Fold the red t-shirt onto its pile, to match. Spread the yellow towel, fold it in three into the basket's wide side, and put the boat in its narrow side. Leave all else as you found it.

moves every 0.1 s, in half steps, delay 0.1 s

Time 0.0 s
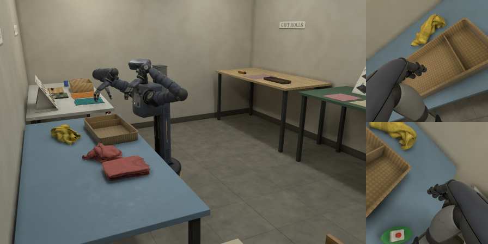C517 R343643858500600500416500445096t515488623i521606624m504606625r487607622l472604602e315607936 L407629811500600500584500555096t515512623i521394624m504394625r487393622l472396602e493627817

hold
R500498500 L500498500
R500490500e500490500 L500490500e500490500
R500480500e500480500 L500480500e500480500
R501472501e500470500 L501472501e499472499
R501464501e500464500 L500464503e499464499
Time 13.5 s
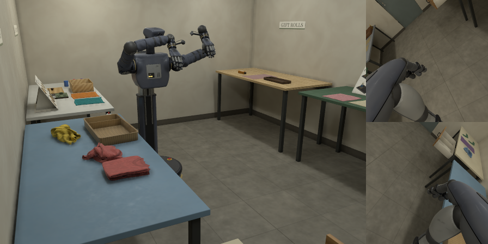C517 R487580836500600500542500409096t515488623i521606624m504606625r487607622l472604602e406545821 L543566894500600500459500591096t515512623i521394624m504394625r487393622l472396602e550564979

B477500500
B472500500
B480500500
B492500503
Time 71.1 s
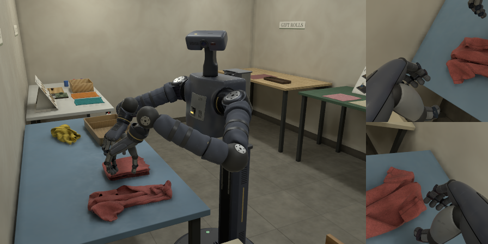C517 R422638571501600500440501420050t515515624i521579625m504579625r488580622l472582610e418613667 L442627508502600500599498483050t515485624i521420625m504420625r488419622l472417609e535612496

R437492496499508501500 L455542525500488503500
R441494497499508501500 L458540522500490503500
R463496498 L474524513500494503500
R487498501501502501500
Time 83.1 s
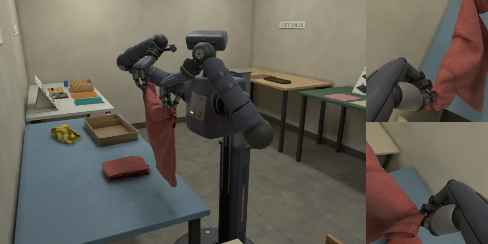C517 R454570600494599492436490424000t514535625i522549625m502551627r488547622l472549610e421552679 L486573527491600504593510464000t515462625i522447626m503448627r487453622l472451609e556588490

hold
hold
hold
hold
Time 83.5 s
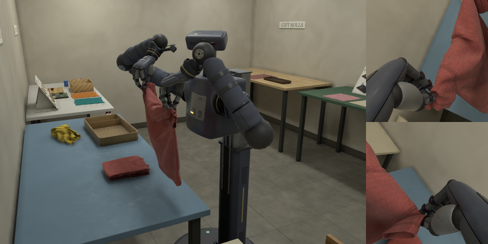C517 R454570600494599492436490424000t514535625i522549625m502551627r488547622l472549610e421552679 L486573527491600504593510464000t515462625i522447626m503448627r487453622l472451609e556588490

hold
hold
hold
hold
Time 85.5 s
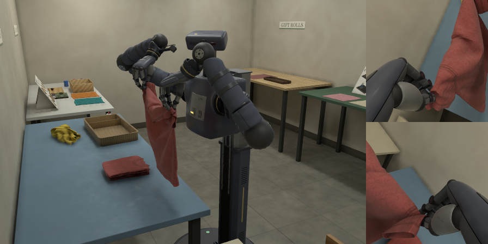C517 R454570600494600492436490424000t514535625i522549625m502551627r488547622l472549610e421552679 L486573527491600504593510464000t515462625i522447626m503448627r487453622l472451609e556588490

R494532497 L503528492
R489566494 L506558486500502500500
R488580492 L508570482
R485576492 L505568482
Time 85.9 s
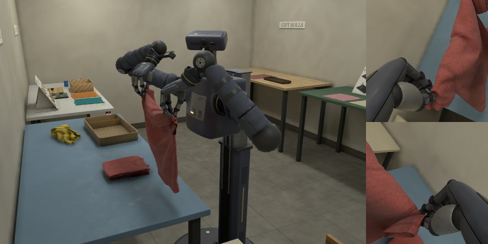C517 R452581599494600492436490424000t514535625i522549625m502551627r488547622l472549610e419559680 L487584525491600504592510463000t515462625i522447626m503448627r487453622l472451609e566592491

R475566487 L487560482
R464556484 L467554484
R457552482 L457552482
R454552482 L456552481
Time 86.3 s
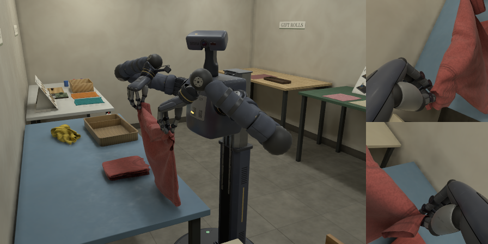C517 R445595596494600492436490424000t514535625i522549625m502551627r488547622l472549610e416568682 L482596521491600504592510463000t515462625i522447626m503448627r487453622l472451609e570596492

R451552479 L453552478
R450554478 L449554476
R446556476 L446556476
R443556476 L443556476
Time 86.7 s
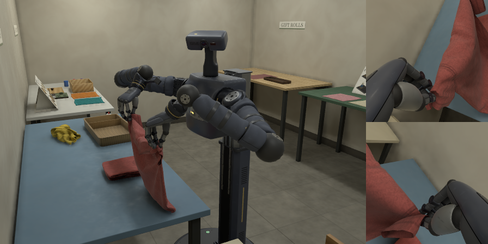C517 R434607591494600493436490424000t514535625i522549625m502551627r488547622l472549610e415578684 L471608516491600504592510463000t515462625i522447626m503449627r487453622l472451609e564602492

R443556476 L443556476
R446554476e500528503 L446554476
R449552476 L449552476499500501500
R450550478 L450550478
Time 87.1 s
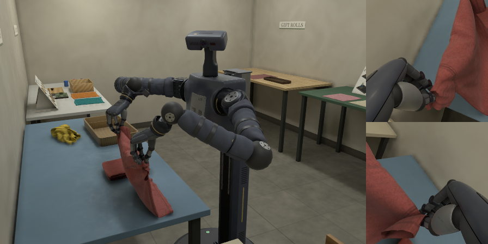C517 R421619585494600493436490424000t514535625i522549625m502551627r488547622l472549610e415585684 L458620511491600504592510463000t515462625i522447626m503448627r487453622l472451609e555609493

R450550478 L450550478
R447550478 L449550476
R447550478 L449550476
R449550476 L450550478
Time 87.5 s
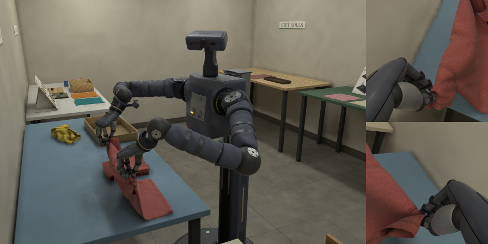C517 R410630580494600493436490424000t514535625i522549625m502551627r488547622l472549610e415591683 L447632505491600504592510463000t515462625i522447626m503448627r487453622l472451609e546615495

R450550478 L450550478
R450550478 L450550478
R451546479 L450546478
R451544479 L451544479
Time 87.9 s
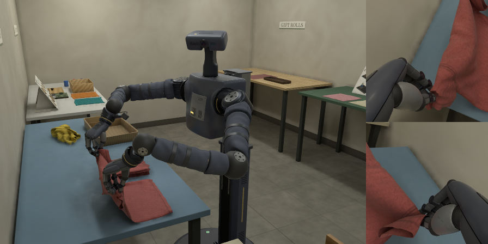C517 R399641575494600492436490424000t514535625i522549625m502551627r488547622l472549610e415596679 L436643500491600504592510463000t515462625i522447626m503449627r487453622l472451609e536619498

R454544479 L454544479
R454544479 L456544481
R454544479 L454544479
R453544481 L454544479
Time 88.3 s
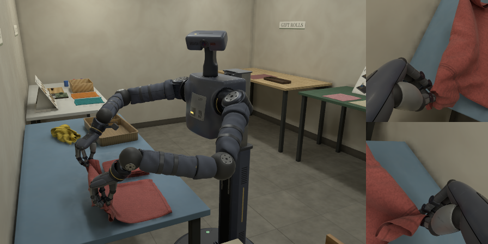C517 R388651571494600492436490424000t514535625i522549625m502551627r488547622l472549610e415600674 L425653496491600504592510463000t515462625i522447626m503449627r487453622l472451609e526621502

R454544479 L454544479
R456544481 L456544481
R464536484 L461536484
R471530489 L471530489
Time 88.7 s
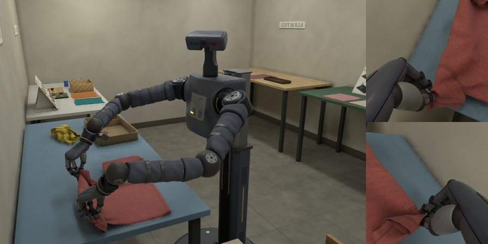C517 R379660566494600492436490424000t514535625i522549625m502551627r488547622l472549610e416604667 L416662492491600504592510463000t515462625i522447626m503449627r487453622l472451609e514620508

R474528489 L475526487
R476524489 L478524488
R486514494 L486514494
L496506498
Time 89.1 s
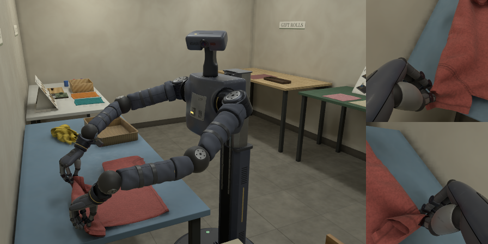C517 R374666564494600492436490424000t514535625i522549625m502551627r488547622l472549610e416606663 L411667490491600504592510463000t515462625i522447626m503449627r487453622l472451609e507618512

hold
hold
R500500500
hold
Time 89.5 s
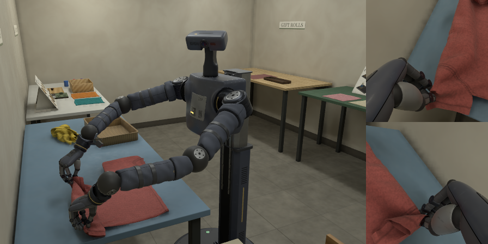C517 R374665564494599492436490424000t514535625i522549625m502551627r488547622l472549610e416606663 L411667490491600503592510463000t515462625i522447626m503449627r487453622l472451609e507618512

hold
hold
hold
hold
R508512503 L507510505
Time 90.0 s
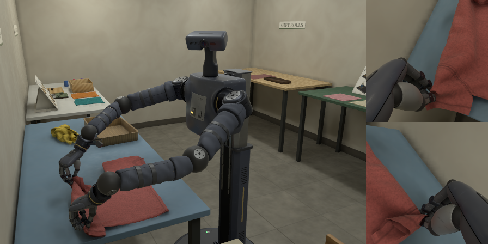C517 R374666564494599492436490424000t514535625i522549625m502551627r488547622l472549610e416607663 L411667490491600503592510463000t515462625i522447626m503448627r487453622l472451609e507618512

R517524506 L515522508
R520528507 L519526509
R518526505 L518524508
R515528505 L515524508
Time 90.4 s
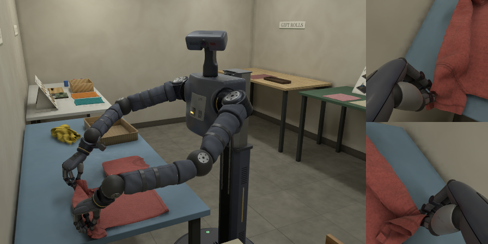C517 R378671565494599492436490424000t514535625i522549625m502551627r488547622l472549610e417609664 L415672491491600503592510463000t515462625i522447626m503448627r487453622l472451609e512623511

R513526505 L511524506
R510524505 L508522506e511506498
R510524505 L510520505
R506514503 L508512503
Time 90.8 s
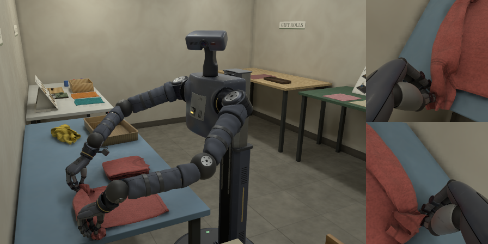C517 R380677567494599492436490424000t514535625i522549625m502551627r488547622l472549610e418612665 L417677493491600503592510463000t515462625i522447626m503448627r487453622l472451609e514625511

R503504500
R500500500 L499500501
hold
hold
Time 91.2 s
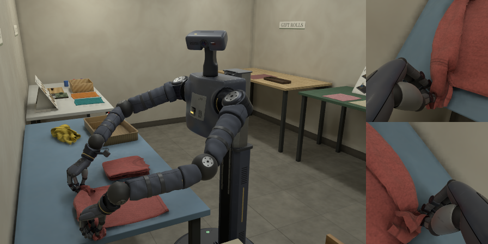C517 R380677567494599492436490424000t514535625i522549625m502551627r488547622l472549610e418613665 L417678493491600503592510463000t515462625i522447626m503448627r487453622l472451609e515626511

hold
R500500500
L499500499
R499500499
hold
R500500500
hold
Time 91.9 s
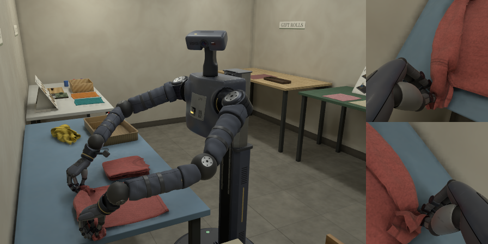C517 R380677566494599492436490424000t514535625i522549625m502551627r488547622l472549610e418613665 L417678493491600503592510463000t515462625i522447626m503448627r487453622l472451609e514625511

R497488500497500503500 L497488497500500503500
R490468498494500505500 L490470495504500507500
R486454496491500508500 L485456492505500512500
R485450495490500509500 L483452491505500512500
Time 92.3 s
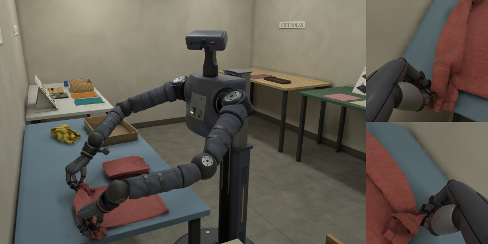C517 R378672566490599488436485425000t514535625i522549625m502551627r488547622l472549610e417611667 L415672492486599506592515463000t515462625i522447626m503448627r487453622l472451609e514624510

R485450495490500509500 L485452489505500512500
R485450495490500509500i496477488 L485452489506500513500
R482454492491500508500 L483456491505500514500
R478460490491500508500 L479462489504500513500
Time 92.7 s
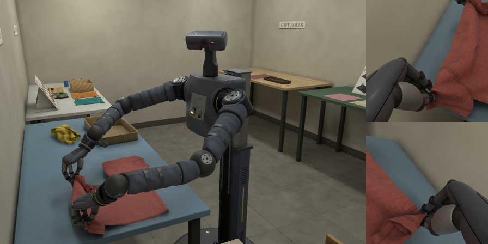C517 R374661564483597481438475426000t514535625i522549625m502551627r488547622l472549610e417608669 L411662489476597509590526464000t515462625i522446626m503448627r487453622l472451609e512622510

R475464490488500508500 L475466487505500512500
R472468490488500508500 L474466486505500512500i497524488
R472468490490500509500 L474468489505500512500
R476466489490500509500 L474466486504500513500
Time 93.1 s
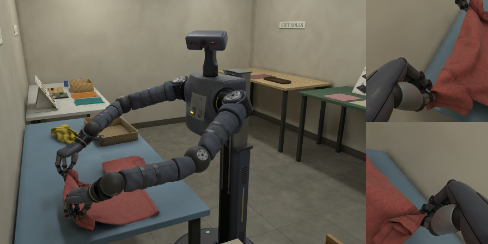C517 R368653562477594473440465428000t514535625i522549625m502551627r488547622l472549610e416607669 L405655487468594513587535465000t515462625i522446626m503448628r487453622l472451609e506617511

R482474492493500507500 L481474488504500510500
R492488497 L492488494501500504500
R497498500
Lm502516491
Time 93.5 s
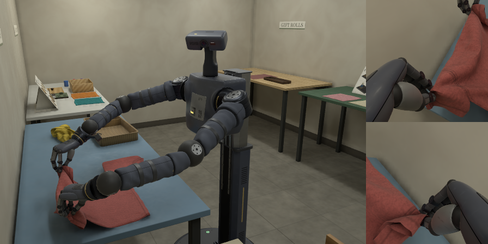C517 R366650560475592470441461430000t514535625i522549625m502551627r488547622l472549610e416607669 L402651485464592515585539466000t515462625i522446626m503448628r487453622l472451609e503613512

hold
hold
hold
hold
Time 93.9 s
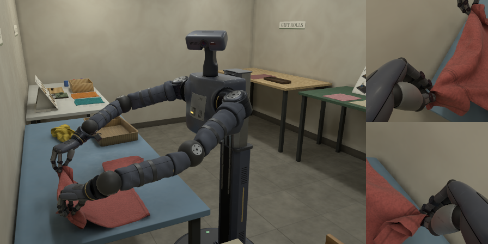C517 R366650560475592470441461430000t514535625i522549625m502551627r488547622l472549610e416607669 L402651485464592514585539466000t515462625i522446626m502448627r487453622l472451609e503613512

R504514502 L506514503
R508530503 L511528506
R511538503 L511534506
R514536504 L511534506
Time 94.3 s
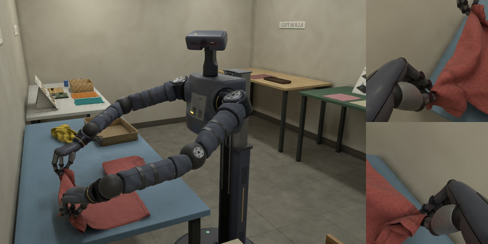C517 R367655561475592470441461430000t514535625i522549625m502551627r488547622l472549610e417610669 L404656486464592514585539466000t515462625i522446626m502448627r487453622l472451609e505617512

R521536508504500496500 L519534512497500494500
R528534513507500493500 L529534514496500490500
R532534514509500492500 L533534516495500488500
R533534513510500491500 L532536517496500487500
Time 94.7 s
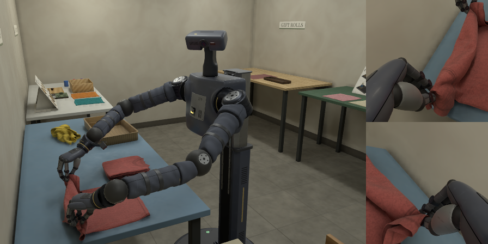C517 R373663563478594475439467428000t514535625i522549625m502551627r488547622l472549610e418613670 L409664489469594512588533465000t515462625i522446626m503448627r487453622l472451609e512624511

R531534513512500489500 L530534516495500486500e533514489
R529534511515500487500 L529534514492500483500
R529532511516500488500 L529532514494500481500
R528532510516500488500 L528532515494500481500
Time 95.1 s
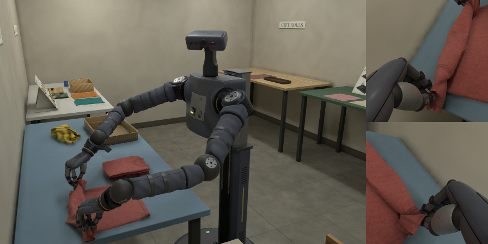C517 R380671566487598485437480425000t514535625i522549625m502551627r488547622l472549610e418613670 L416672492482598507591520464000t515462625i522446626m503449627r487453622l472451609e518626509

R522532510513500488500 L521532514494500484500
R514530506510500491500 L512530508495500488500
R507520502 L506520503498500491500
hold
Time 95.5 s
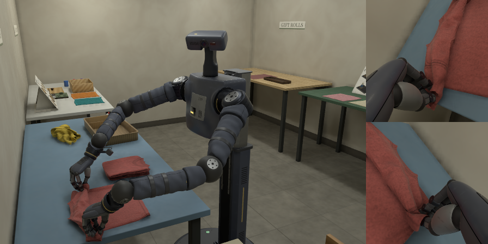C517 R383677568493599492436490424000t514535625i522549625m502551627r488547622l472549610e418613667 L420678494491600504593510463000t515462625i522447626m503449627r487453622l472451609e518627510

L500500500500500500500
hold
Rt506542478i497478488m503486492 Lt505458477i497524489m503515492
Rt504530486i498488494m502494495r499506500l499505500 L500500500t503470486i498514494m502507495r500494501l499494501
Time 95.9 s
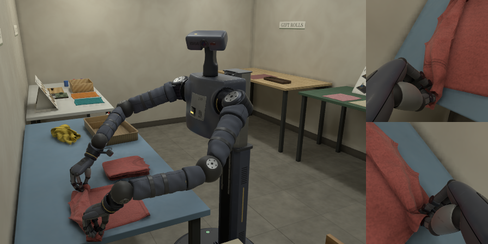C517 R383677568493599492436490424000t514535625i522549625m502551627r488547622l472549610e418613667 L420678494491600504593510463000t515462625i522446626m502449627r487453622l472451609e518627510

Rt502506497i499507500m501511500r499516501l498515501 Lt501495497i499493500m501489500r500487501l498487501
Rt501488500i500518501m501517500r499523500l500522500 Lt500514499i499489499m501485499r500478500l499477500
Rt501483500i500521499m501520500l501517500 Lt500518499i500482499m501482498r500483499l501481499
Rt500481501i500520499m501514499r501511499 Lt500521500i500484498m501485498r501491499
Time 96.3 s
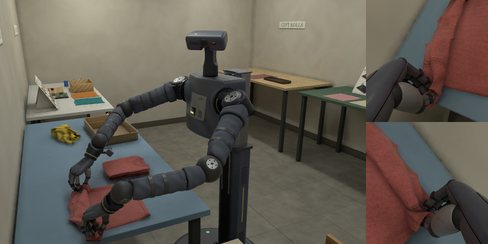C517 R383677568493599492436490424022t515529624i521564626m503566626r487568622l471569610e418613667 L420678494491600504593510463020t515470624i521436626m503435626r487434622l471431610e518627510

Rt500492500i500514498m501506499l501506499 Lt500509500i500491499m501492499r500494499l502495499
Rt500499500i500503500r501502500 Lt500502500i500498500m500498500r500496500
R500496500t500500499i500499501m500501500r500503500l500505499 L500496500t500500501i500499501m500499501r500495500l500497500
R500480500t500499500 L500480500
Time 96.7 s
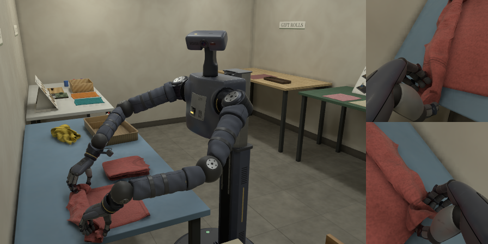C517 R383677568493599492436490424038t515521624i521575625m504573625r488572622l472575609e418613667 L420678494491600504593510463037t515479624i521427625m504427625r487428622l473426609e518627510

R500462500t500497500i500501500m500502500r500503500l500503500 L500462500t500502500i500498500m500497500r500496500l500497500
R500454500i500501500m500502500r500502500 L501454501
R500452500t500497500i500503500m500503500r500503500l500503500 L503454500t500503500i500497500m500497500r500497500l500497500
R500454500 L500454500r500498500
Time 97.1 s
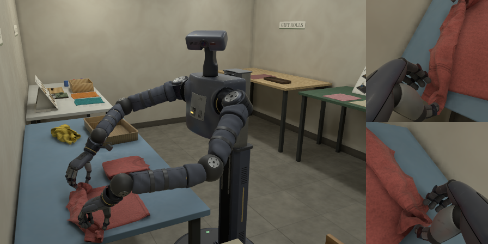C517 R383668568493599492436490424042t515518624i521575625m504575626r487576622l472578609e417609669 L420669494491600504593510463042t515481624i521425625m504425625r488424622l473422609e520625507

R500458500 L500458500t500502500
R500474500 L500474500
L500490500
hold
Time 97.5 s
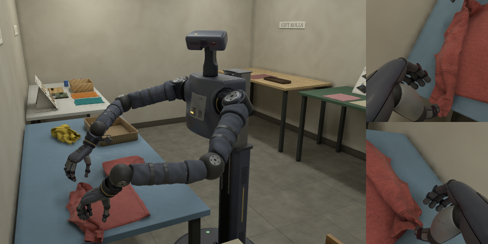C517 R383662568493599492436490424045t515517624i521577625m504577626r487577622l472579609e416606669 L420663494491600504593510463045t515483624i521423625m504423625r488423622l472421609e520623506

hold
R528476515503500497500 L523476514499494496500
R555452531506500495500 L547450528497490494500
R568440539506498495500 L559438535497488494500
R569440537507498493500 L559440535498488491500e554480473
